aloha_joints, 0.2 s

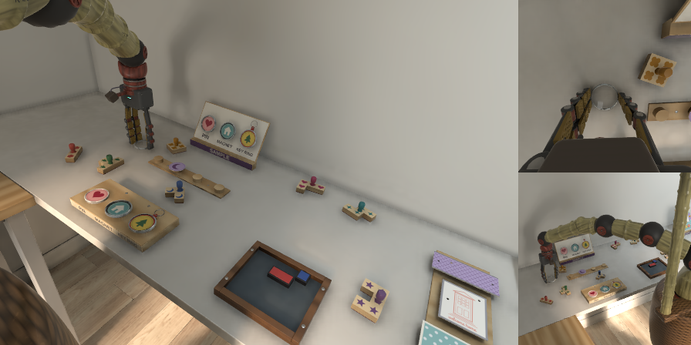R joints -38 73 9 37 0 60 36, 686 507 820, 0 -1 -100, 4 -100 1, 57. Torso joints 286. Base. Camera 145 -280 1312, 72 43 -55, 57 -82 10
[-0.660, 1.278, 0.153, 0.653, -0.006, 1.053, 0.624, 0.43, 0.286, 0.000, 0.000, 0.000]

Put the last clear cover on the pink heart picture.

[-0.660, 1.249, 0.156, 0.671, -0.006, 1.063, 0.625, 0.40, 0.286, 0.000, 0.000, 0.000]
